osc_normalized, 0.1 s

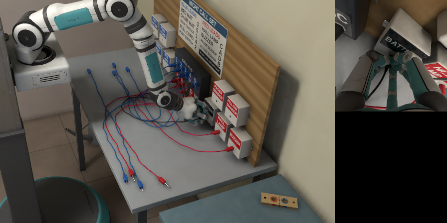R 687 -227 64, 81 -1 -58, -20 -94 -26, 5, tips 0 -9 141, 7 -2 140, 5 8 141, -4 13 144, -11 -10 144. Base. Camera -96 -1507 1201, 34 72 -60, 92 -40 5

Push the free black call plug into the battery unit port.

[-0.011, -0.001, -0.002, 0.000, 0.000, 0.000, 0.77, 0.000, 0.000, 0.000, 0.000, 0.000, 0.000, 0.000, 0.000, 0.000, 0.000, 0.000, 0.000, 0.000, 0.000, 0.000, 0.000, 0.000, 0.000]
